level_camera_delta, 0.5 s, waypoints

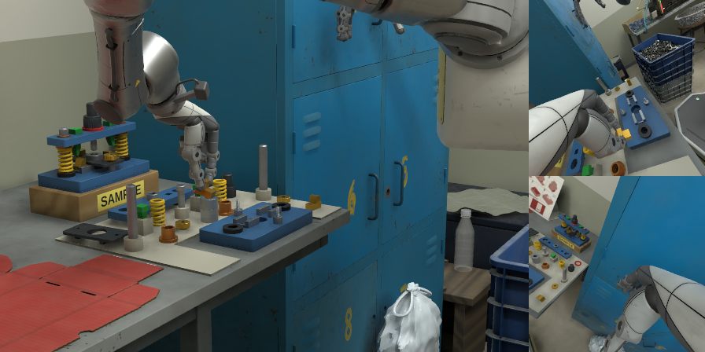R 209 154 1771, 7 99 -14, -84 14 52, 104, tips 9 -10 133, 25 112 135, 7 113 135, -11 113 131. L -102 360 1393, 8 100 -3, -40 1 -92, 3, tips 16 -37 134, 17 -64 135, 7 -48 68, -11 -47 60. Camera 466, 0 25 97, 100 1 0

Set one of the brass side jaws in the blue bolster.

R500500500 L539521521500400481497t501487496i502513496m500501500r500501500
